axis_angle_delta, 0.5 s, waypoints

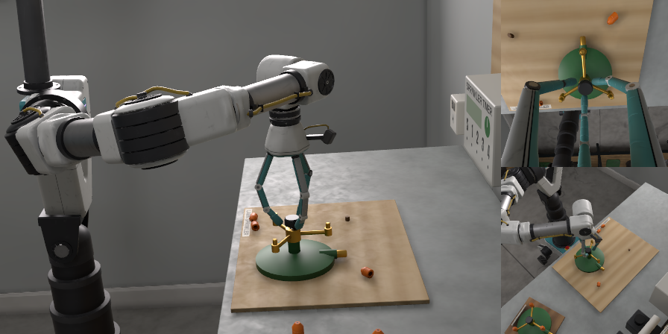R 509 -201 103, 0 0 -100, -61 -79 0, 37, tips 0 -25 199, 21 12 199, -22 13 200. Base. Camera 451 -1544 718, -1 94 -35, 100 -2 -8

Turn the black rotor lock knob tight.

position: -0.1 0.0 0.0; rotation: 0.00 0.00 1.00 71.4; gripper: 3.6; thumb: 0.0 0.0 0.0; index: 0.0 0.0 0.0; middle: 0.0 0.0 0.0
base: 0.0 0.0 0.0
